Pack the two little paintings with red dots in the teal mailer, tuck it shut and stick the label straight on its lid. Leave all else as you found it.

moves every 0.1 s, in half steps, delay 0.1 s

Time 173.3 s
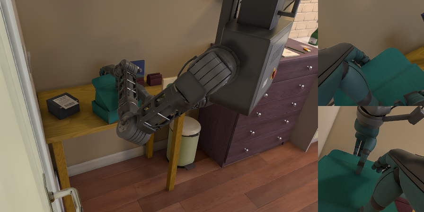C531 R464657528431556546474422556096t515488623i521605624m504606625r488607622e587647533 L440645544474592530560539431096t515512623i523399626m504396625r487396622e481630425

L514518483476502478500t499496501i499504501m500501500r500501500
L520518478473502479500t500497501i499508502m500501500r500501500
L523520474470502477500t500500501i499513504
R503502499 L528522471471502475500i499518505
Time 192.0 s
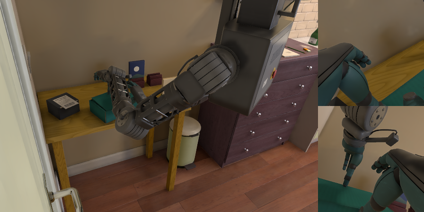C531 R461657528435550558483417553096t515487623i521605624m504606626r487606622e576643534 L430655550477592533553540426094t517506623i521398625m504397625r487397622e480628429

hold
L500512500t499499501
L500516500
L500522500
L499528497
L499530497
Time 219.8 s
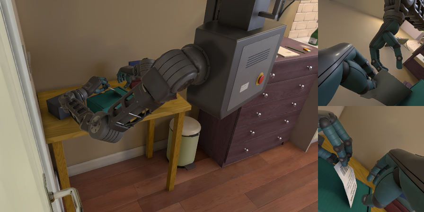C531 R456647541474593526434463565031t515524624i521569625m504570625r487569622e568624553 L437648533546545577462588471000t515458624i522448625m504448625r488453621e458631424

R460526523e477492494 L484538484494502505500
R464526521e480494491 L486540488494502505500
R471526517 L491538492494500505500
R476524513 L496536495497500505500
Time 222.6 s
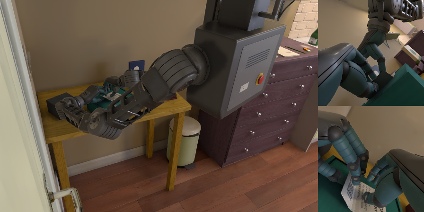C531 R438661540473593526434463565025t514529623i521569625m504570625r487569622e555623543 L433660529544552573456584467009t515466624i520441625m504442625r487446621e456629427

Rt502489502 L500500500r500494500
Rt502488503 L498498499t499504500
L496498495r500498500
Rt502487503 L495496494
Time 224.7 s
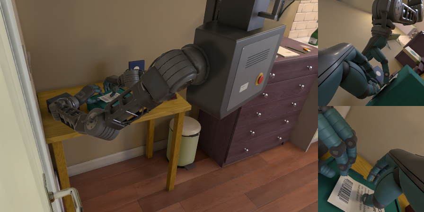C531 R438661540473593526434463565029t515525624i521569625m504570625r487569622e555623543 L429658524544552573456584467014t515468624i521438625m504438625r487438621e455628424

Rt501482502
hold
hold
R499496502 L505490486t500503500i500497500m500497500r500497500
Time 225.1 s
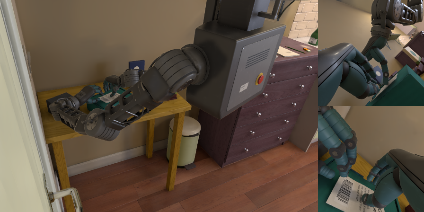C531 R438661540473593526434463565029t515525624i521569625m504570625r487569622e555623543 L429658524544552573456584467014t515468624i521438625m504439625r487438621e455628424

R488474499t502483502 L509476477t500506500i500494500m500494500r500494500
R468476476e464476485 L512460472t501513500i500487500m500487500r500489500
R452492457t499507500e448464473 L513444478r500489500
R461516465t499514499e457468478 L514434480
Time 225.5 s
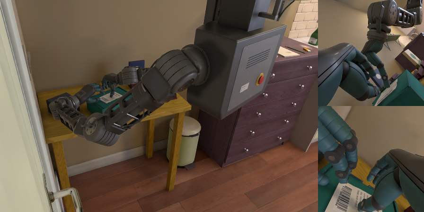C531 R435657539474593526434463566046t517509626i521569625m504570625r487569622e551621542 L431654520544552573456583467027t515474624i521432625m504432625r487432622e455629417

R484530484t499514498e479480492 L514438483t500503500r500497500
R499526497t500510498e493490500 L515460493501500498500i500493501
R502508501t500505499e499494502 L506488499
R504482501e496480517
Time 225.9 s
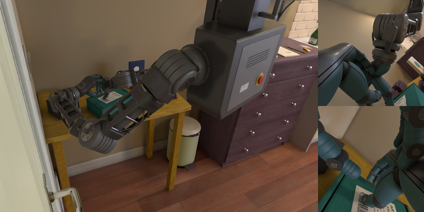C531 R430661534473593526434463565030t515525624i521569625m504570625r487569622e545615539 L434642517544552573456583467040t515481624i521427625m504425625r487424622e454627407

R509454497t499494500i500506500m500505500r500506500e494462533
R530436492t500493500e508468545 Li500498500
R552434488t500493500e526484547 Li500501500
R564428478t501496501e530490545
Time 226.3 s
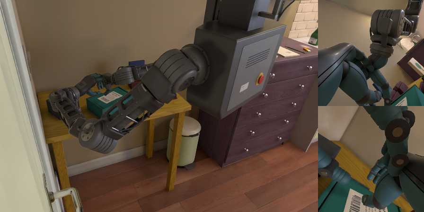C531 R433653534473593526434463565037t514522624i521573625m504573625r487574622e545610545 L433640517544551573456584468045t515482624i522417626m504425625r487424622e454627407

R560434483m500501500 Li500504500
R537460492
R514486497t500501500
hold
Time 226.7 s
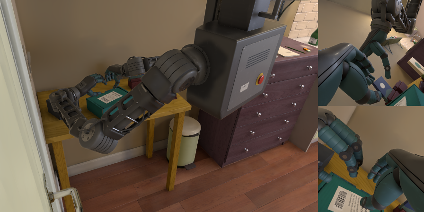C531 R444641530473593526434462565042t515518625i521575625m504575626r487575622e551608553 L434641517544552573456584467042t515482624i521425625m504425625r487424622e454628408

hold
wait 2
L499500502
L497500501
hold
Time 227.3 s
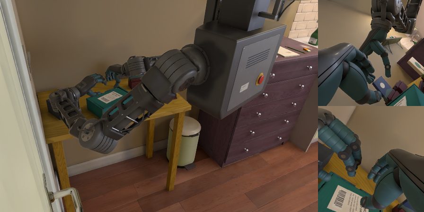C531 R444641530474593526434463565041t515519625i521575625m504575626r487575622e551608553 L434641517544552573456584467042t515482624i521425625m504425625r487424622e454628408

hold
L500500500
hold
hold
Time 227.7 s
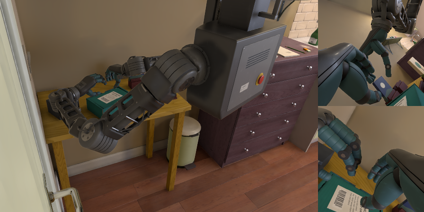C531 R444641530474593526434463565041t515519625i521575625m504575626r487575622e551608553 L433641517544552573456584467042t515482624i521425625m504425625r487424622e454627408

hold
hold
hold
hold
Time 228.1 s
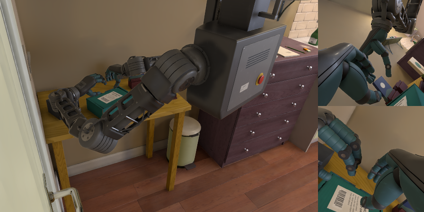C531 R444641530474593526434463565041t515519625i521575625m504575626r487575622e551608553 L433641517544552573456584467042t515482624i521425625m504425625r487424622e454627408

done
